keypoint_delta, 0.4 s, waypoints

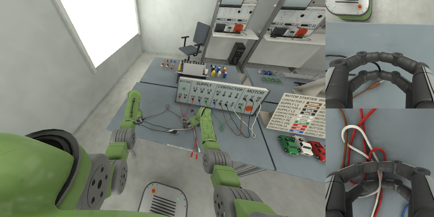R 242 801 491, -10 96 28, 93 -1 36, 0, tips 18 -7 129, 18 4 128, -18 9 130, -18 -8 130. L -205 745 467, -5 97 -22, -97 0 24, 0, tips 19 5 132, 18 -6 132, -18 -7 133, -18 6 132. Base. Head 14 50. Camera 1655, 0 77 64, 100 0 0

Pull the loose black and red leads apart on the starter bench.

R499504498500500501500500501t500506496i500490493m500485491r500515492 L469500510498500500498500500t500489492i500518488m500518488r500483488 B500500500
